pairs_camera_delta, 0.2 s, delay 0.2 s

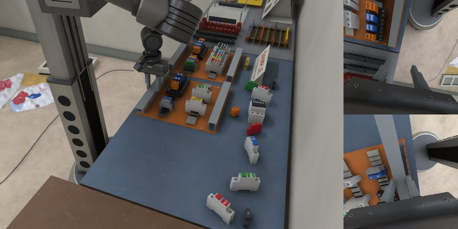R -74 -111 1095, -1 75 66, -94 -23 25, 30. L 51 -532 1423, -1 75 66, -94 -23 25, 56. Base. Camera 712, 1 -75 -66

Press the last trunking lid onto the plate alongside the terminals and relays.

R: position x=+2 y=-28 z=+39 rotation rx=+0.5 ry=+0.2 rz=+0.2 grip=-12 | L: position x=+0 y=+0 z=-1 | base forward=+0 left=+0 turn_left=+0.0
